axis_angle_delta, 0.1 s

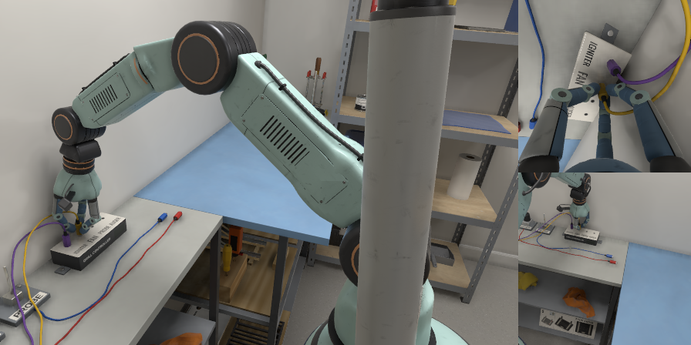R 608 100 69, 15 7 -99, 97 19 16, 8, tips 0 -16 146, 9 5 147, -9 5 147. Base. Camera -88 482 556, 46 -78 -42, -84 -54 7

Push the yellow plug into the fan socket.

position: 0.0 0.0 -0.3; rotation: -0.76 0.65 0.08 0.1; gripper: 1.6; thumb: 0.0 2.2 -1.2; index: -2.7 -1.5 -2.1; middle: 2.8 -1.6 -2.2
base: 0.0 0.0 0.0
